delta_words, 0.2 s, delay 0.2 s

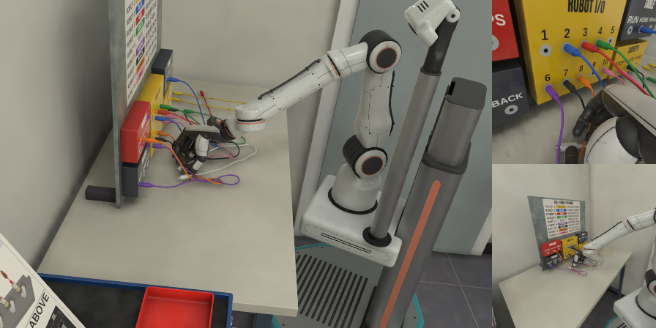R -109 913 1345, -41 87 -29, -58 0 82, 7, tips 25 46 154, 25 87 157, 9 62 105, -15 57 94, -30 56 85. Base. Camera 918, 6 55 84, 99 -11 0

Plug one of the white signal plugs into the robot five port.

R left 1 down 3 away 1 tipaway 0 open 1t500500500i500501500m500500500r501500500l500500500 B500500500
